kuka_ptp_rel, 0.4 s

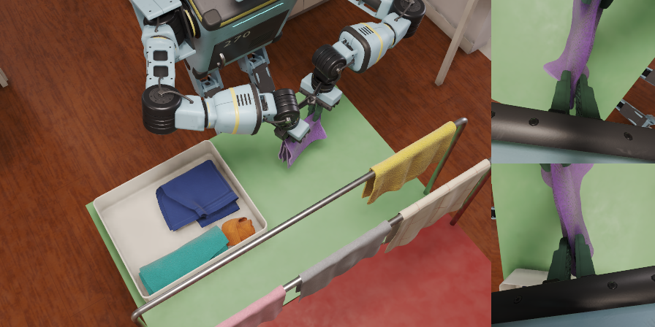R joints 127 30 -106 104 109 -70 -39, 454 -75 994, -8 19 -98, 95 32 -1, 8. L joints 106 25 -80 113 84 -86 16, 425 20 991, 7 -21 -97, -95 -32 0, 9. Torso joints 443. Base. Camera 1149 -576 2372, -44 22 -87, 51 86 -4

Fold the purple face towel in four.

R: PTP_REL {A1 5.66, A2 7.82, A3 -0.84, A4 6.01, A5 1.43, A6 -0.51, A7 10.38}
R: GRIP(5.3)
L: PTP_REL {A1 3.06, A2 -6.72, A3 2.37, A4 -8.86, A5 4.97, A6 -2.35, A7 -13.76}
L: GRIP(4.9)
